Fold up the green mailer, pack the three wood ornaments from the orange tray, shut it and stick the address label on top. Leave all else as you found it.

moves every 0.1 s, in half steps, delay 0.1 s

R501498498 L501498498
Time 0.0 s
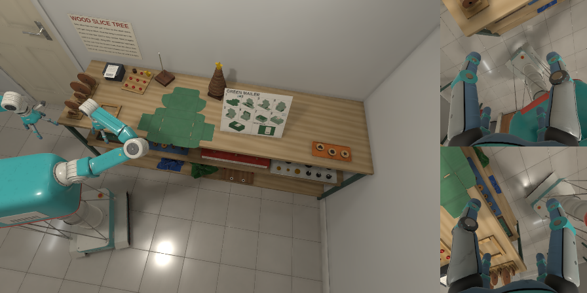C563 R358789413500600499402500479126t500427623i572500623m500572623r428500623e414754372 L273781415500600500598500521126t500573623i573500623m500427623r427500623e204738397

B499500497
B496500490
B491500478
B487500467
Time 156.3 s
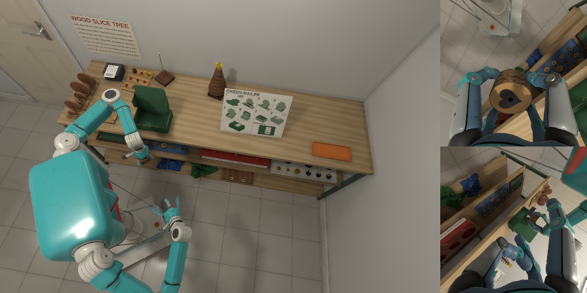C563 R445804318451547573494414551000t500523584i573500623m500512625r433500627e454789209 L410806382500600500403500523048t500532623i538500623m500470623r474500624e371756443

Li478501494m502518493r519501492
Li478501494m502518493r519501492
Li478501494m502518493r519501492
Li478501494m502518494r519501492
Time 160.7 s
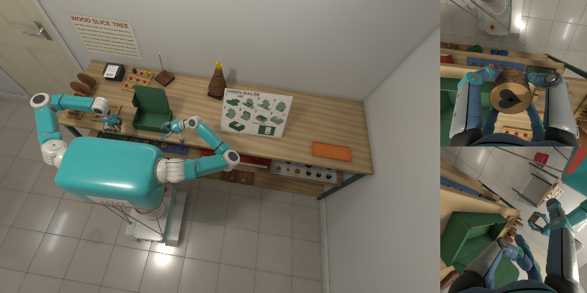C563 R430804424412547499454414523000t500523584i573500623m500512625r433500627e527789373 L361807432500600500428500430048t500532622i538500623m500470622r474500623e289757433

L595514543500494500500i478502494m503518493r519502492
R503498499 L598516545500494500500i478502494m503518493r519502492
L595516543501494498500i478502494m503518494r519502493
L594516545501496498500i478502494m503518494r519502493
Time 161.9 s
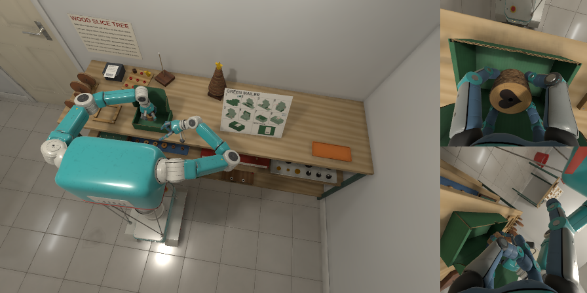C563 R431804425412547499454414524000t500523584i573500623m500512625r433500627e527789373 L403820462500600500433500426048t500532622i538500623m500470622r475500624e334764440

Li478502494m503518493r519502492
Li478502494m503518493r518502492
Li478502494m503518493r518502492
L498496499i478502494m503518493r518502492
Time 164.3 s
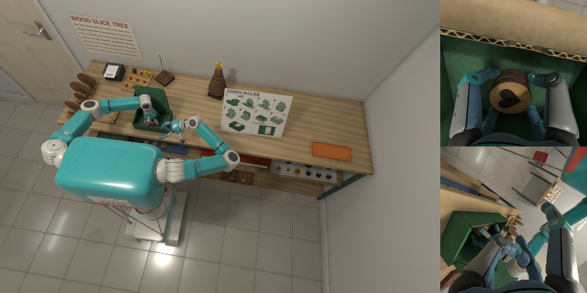C563 R433803427410543501459414529018t500495614i542500625m500527624r457500627e527790372 L402842466500600500433500426051t500533623i540500623m500469623r474500623e337775437

R530496529486514513500t500461516r512500494 Lt500502500i502500500m500498500r497500500
R527496530488512514500t500478505 L499498497t500503500i503500500m500497500r496500500
R525494529489512512500 L499490497t500507500i506500500m500491500r489500500
R523492530489510512500 L499468497t500515500i514500499m500483500r473500499
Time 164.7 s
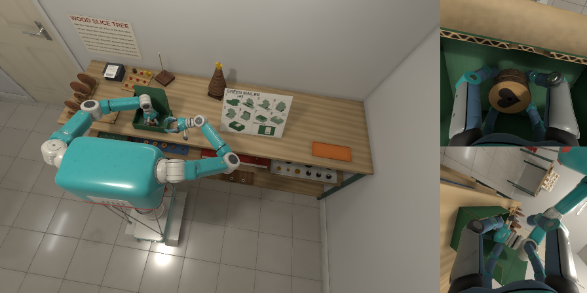C563 R438803433407536505469413539058t500465623i537500623m500536623r464500623e527792370 L402841466500600500433500426058t500537623i543500623m500466623r470500623e337774437

R521490534490510510500t500498500 L502440496t500522501i521500500m500477501r470500500
R521490538491510509500 L503420490t500526500i525500500m500474500r471500500
R521490538492508507500 L502410479t500523500i519500500m500474500r475500500
R519490537493508510500 L490416463m500483499
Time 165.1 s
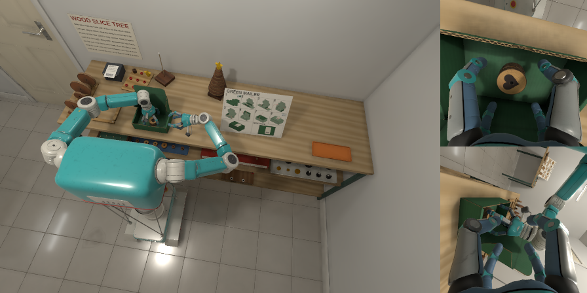C563 R443801442405530509478415548060t500464623i537500623m500536623r464500623e525793372 L403826463500600500433500426117t500566624i570500623m500436624r434500624e334767439

R519490537493508510500 L467436442r493500499e451470510
R517488536492508507500 L442458431501500498500t500503500
R517490536492508507500 L425474428500500496500t500501500
R519490537491508509500 L411480441498500483500
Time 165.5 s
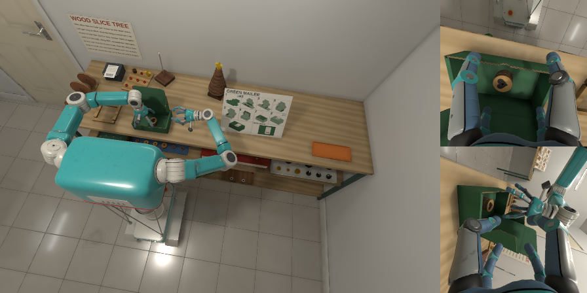C563 R447799450404524513486417554060t500464623i537500623m500536623r463500623e523794376 L392816450502600501433502426126t500573623i573500623m500428623r428500623e319763441

R520490535493508510500e493496517 L400478467496502464500
R519490537494508508500 L389474487498504449500
R517490536492508507500 L388472497498506440500
R520490535491508509500 L404472506497508437500
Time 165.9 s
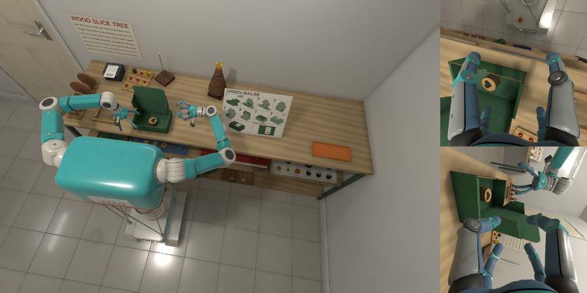C563 R451798459403519517495420560060t500464623i537500623m500536623r463500623e521793380 L370811446537593498435524427126t500573624i573500623m500428623r427500623e281767427

R520490535491510509500 L432476518498508440500
R514492533494508508500 L460480529499506443500
R506494528494506506500 L481484535497504446500
R496494525496504507500 L492486541496506444500
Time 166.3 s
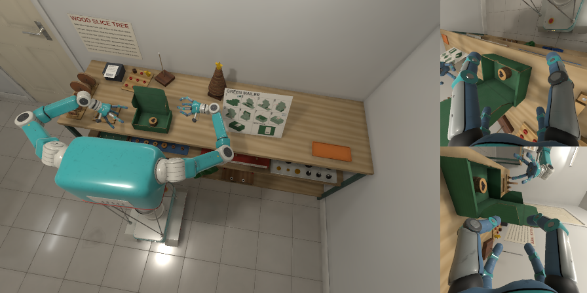C563 R454796466403515521503423564060t500464623i537500623m500536623r463500623e519794384 L360806451573568494449549429126t500573624i573500623m500428623r427500623e264773410

R483496520495504509500 L496484546498506436500
R473498517495504509500 L496484550499506429500
R467498516495504509500 L498488551499506429500
R467498516497504510500 L508494545499506438500
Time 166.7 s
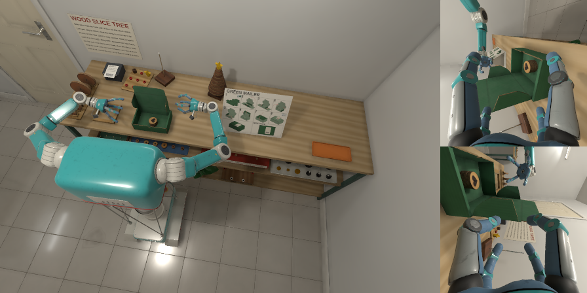C563 R449796471403509524510426567060t500464623i537500623m500536623r463500623e514796387 L360803462596525490475567430126t500573624i573500623m500428623r427500623e270793406

R468498513497504510500 L520504535500504453500
R473498513498502508500 L536518526500502470500e559542518
R472498510496502507500e484506512 L554536517500500487500e555528520
R477498508497502505500e489502508 L552536512500500496500
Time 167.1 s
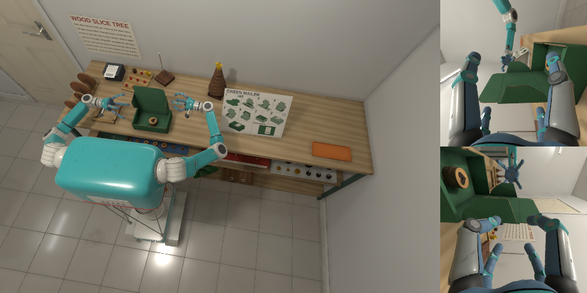C563 R442796474403503526516429569060t500464623i537500623m500536623r463500623e510798390 L368807468599500488491571430126t500573624i573500623m500428623r427500623e284804409

R489496503 L528518503
hold
hold
hold
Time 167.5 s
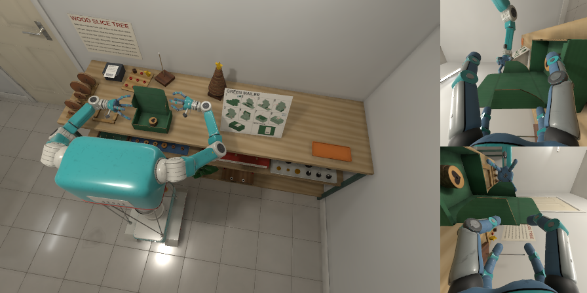C563 R441796475403502526517429569060t500464623i537500623m500536623r463500623e509798391 L371809469599500487491571430126t500573624i573500623m500428623r427500623e287805410

hold
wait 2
L501496498
R500496500
hold
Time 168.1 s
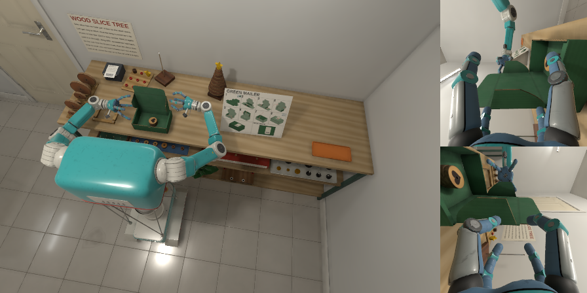C563 R441796475403502526517429569060t500464623i537500623m500536623r463500623e509798391 L371809469599500487491571430126t500573624i573500623m500428623r427500623e287805410

hold
L508510493500498500500
L516522488
L512526490500498500500
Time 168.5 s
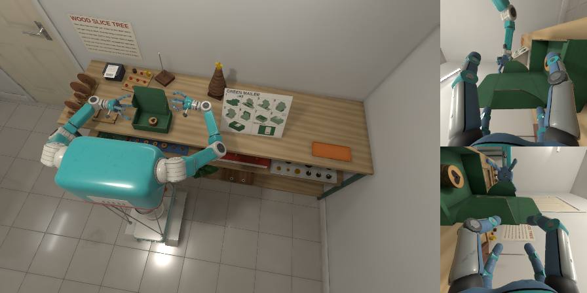C563 R441796475403502526517429569060t500464623i537500623m500536623r463500623e509798391 L373811468599500488492571430126t500573624i573500623m500428623r427500623e288807409

L504522497
L501522498
L501528498t500502499
L501526498t500504498r497500499
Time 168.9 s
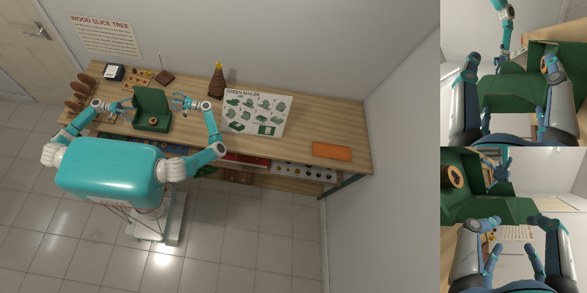C563 R441796475403502526517429568060t500464623i537500623m500536623r463500623e509798391 L373814468599499489493571430126t500568625i573500623m500428623r431500624e289808409

L503524499t500507497r494500498
Lt500509496r492500497
R500498500 Lt500511496r490500497
Lt500512495r489500496
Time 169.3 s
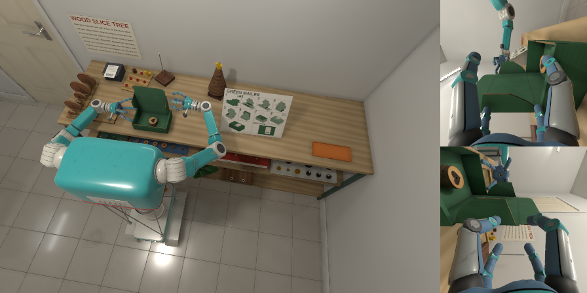C563 R441796475403502526517429568060t500464623i537500623m500536623r463500623e509798391 L373815468599498489493571430125t500566625i573500623m500428623r433500625e290808408

R498500504 Lt500513495r488500496
R482502509499500502500 Lt500514494r486500494
R463504514499498502500 Lt500515494r485500494
R453504516 Lt500517493r484500493
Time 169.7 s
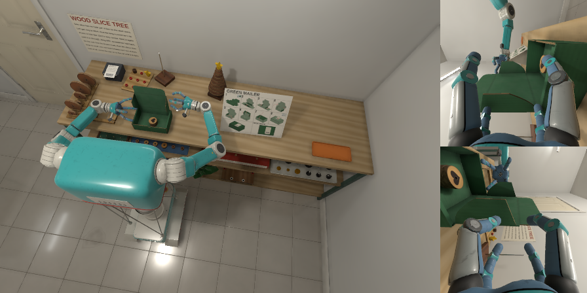C563 R438796475403502526517429569060t500464623i537500623m500536623r463500623e507799393 L373815468599498489494571430125t500566625i573500623m500428623r434500626e289808408

R453502516 Lt500518493r483500492
R456498515505496498500 Lt500519492r482500491
R456494515516492495500 Lt500520491r480500491
R466488513532490492500 Lt500521490r479500490
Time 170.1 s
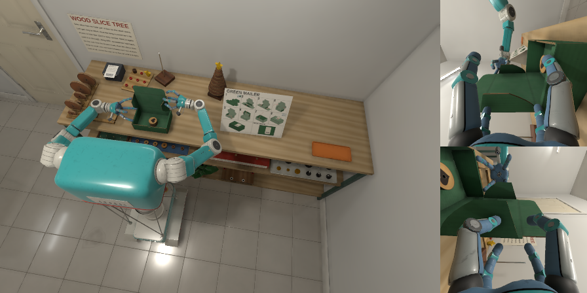C563 R428796478403502523514427567060t500463623i537500623m500536623r463500623e500799398 L373815468599498489493570429125t500567626i573500623m500428623r434500625e290808409

R477484508546490490500e478494520 Lt500522489r478500489
R486486501552492491500e487498511 Lr478500488
R491492495552494491500 Lt500523488r477500486
R494492490553496490500t500501499 Lt500524487r476500485
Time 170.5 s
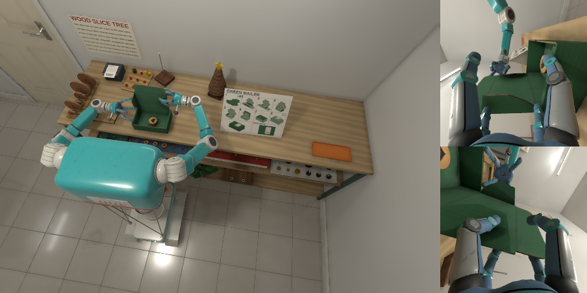C563 R423794479401502516504406534061t500462624i537500623m500536623r463500623e496799401 L373814468599498489493571430126t500568625i573500623m500428623r433500627e290808409

R496494486553494490500 Lr476500484
R498500487552494491500t500503499m500501500 Lt500524486r475500483
R498508487551494493500 Lt500525486r476500482
R499518488548494494500i495500499m500496500r504500500 Lr477500485
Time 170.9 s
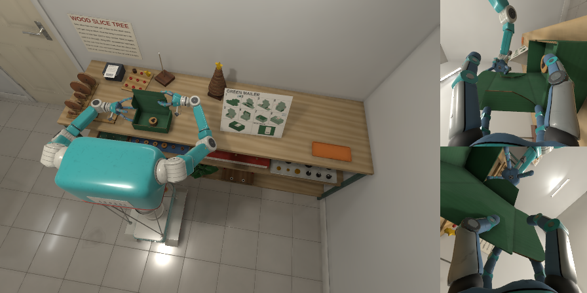C563 R422794475401501512498400497062t500462623i537500623m500537623r463500623e495802400 L374814468599498489494571430126t500570623i573500623m500428623r429500622e290808409

R501526494544496494500t500506499i490500498m500490498r510500498 Lt500524487
R502536496532500495500t500506499i489500498m500488498r510500498 Lt500522487r478500488
R503544499519500494500i495500499m500490499r505500499e497512489 Lr478500489
R502552501505502496500t500498501m500487499e498510492 Lr477500489
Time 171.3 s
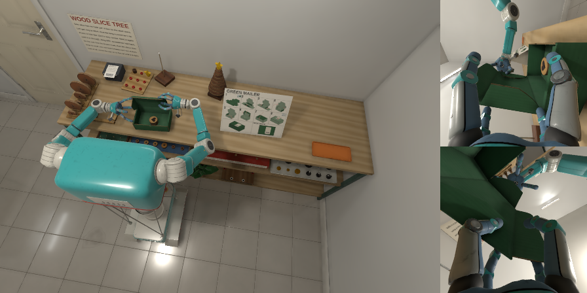C563 R422799473401500510497403474058t500472621i528500622m500544624r472500621e493805398 L374814468599498489494571430126t500572622i573500623m500428623r428500620e290808409

R501556503490502497500t500495502i502500501m500485499r498500501 Lt500522488
R501552503475502500500t500493502i503500501m500483498r497500501
R500546504461502502500r497500501 Lt500520489
R499526502452502504500t500495501i505500501m500492499r495500501 Lt500489507
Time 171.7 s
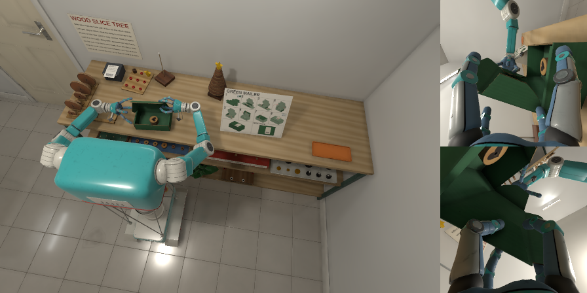C563 R422808473401501511498400491056t500468623i530500623m500537623r470500622e492807397 L374815468599498489494573432126t500593612i573500623m500428623r432500623e290809408

R501512498452502506500i505500500m500498499 Lt500482511r472500486
R500506500461500504500r496500500 Lt500483509
R501502503478500502500
R501494503503500499500t500502500i497500500m500493500r503500500
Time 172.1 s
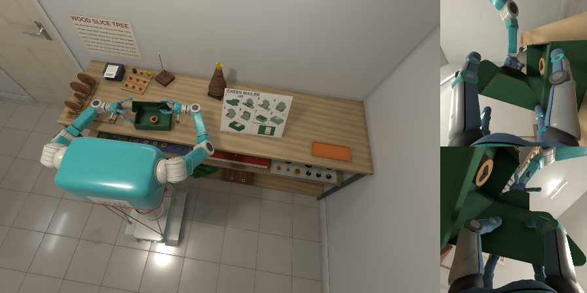C563 R422810473401502511500402519060t500465623i534500623m500538623r466500623e492806397 L373815468599498489494574433126t500574623i573500623m500428623r432500625e290809408

R501488503524500497500 Lr472500484
R500482504541498495500e503496504
R502474505548498494500t500499499i503500500m500501499r497500500e503494506 Lr471500483
R509454505539500496500t500499500e510490503 Lr470500482
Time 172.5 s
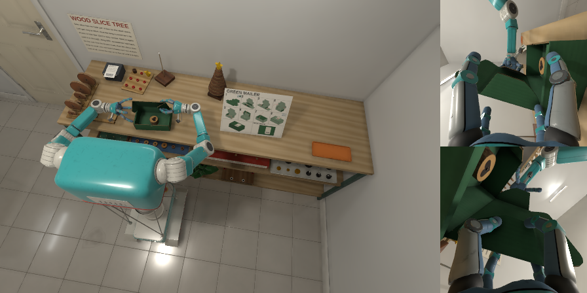C563 R422808473401502511497400497054t500465623i531500623m500532623r469500623e493806397 L373815468599498489494574433126t500573623i573500623m500428623r432500626e290809408

R521436502523500499500m500504500r496500500e520484501 Lr469500481
R546442499506500501500i502500500e532480499 Lr468500480
R568454495t500507499i498500500m500498500r502500500 Lr468500479
R576464484509504500500t500505499i499500500m500499500r501500500
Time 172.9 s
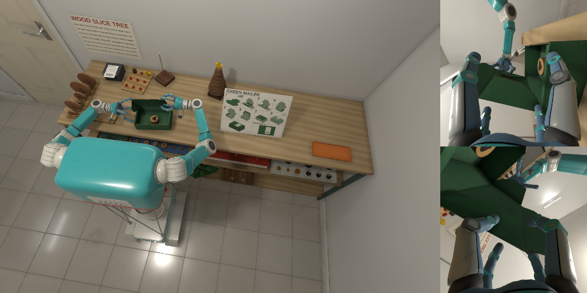C563 R431796473401502511496401485059t500463623i535500623m500535623r465500623e499802397 L374815468599498489494574433126t500573623i573500623m500428623r431500625e290809408

R571470477522506498500t500502499 Lr468500478
R542482484517504498500t500498500i503500500m500503500r497500500 Lr467500477
R514494496 Lr467500477
Rr498500500 Lr467500476
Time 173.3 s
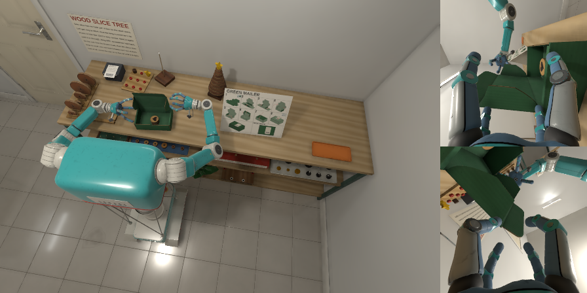C563 R441791469401502514494403474059t500464623i536500623m500536623r464500623e505802392 L374815467599497488494574433126t500573623i573500623m500428623r430500625e290809408

hold
L496522500r466500475
Lr467500476
R498500504 Lr468500477
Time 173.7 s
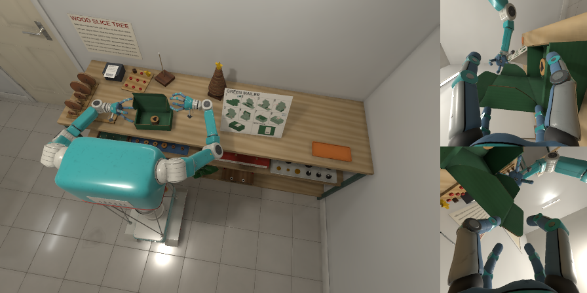C563 R441792470401502514495403475060t500464623i537500623m500537623r464500623e505802392 L374815467599497488494574433126t500573623i573500623m500428623r430500625e290809408

R499502506 Lr469500477
Lr470500478
Lr471500479
Lr472500480
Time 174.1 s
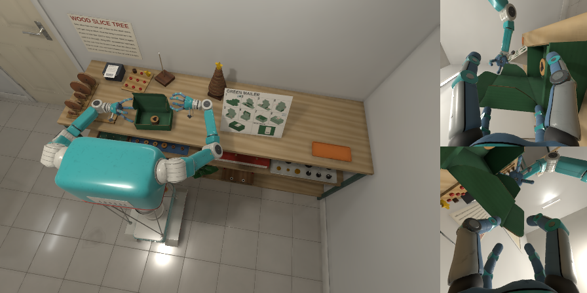C563 R441792470401502514495403475060t500464623i537500623m500537623r464500623e504802392 L374815467599497488494574433126t500573623i573500623m500428623r430500626e290809408

Lr473500480
R500500504490500502500 L496512500r474500481
R498504512470500505500 L496494500r475500482
R498506517458500507500 L501484498490494506500r477500483
